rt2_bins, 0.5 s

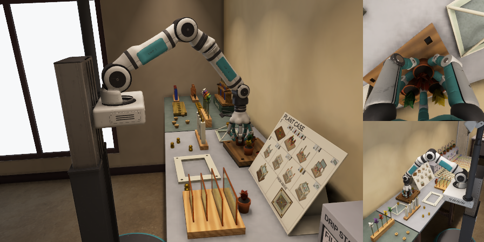R 642 87 886, 0 0 -100, 100 0 0, 42, tips 0 -28 146, 27 -9 147, 17 24 146, -17 24 146, -27 -8 146. Base. Camera 158 -1187 1430, 14 94 -31, 99 -16 -5

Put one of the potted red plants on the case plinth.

0 128 128 128 128 128 128 173 128 121 129 136 126 129 132 135 130 123 135 130 120 126 129 128 128 128
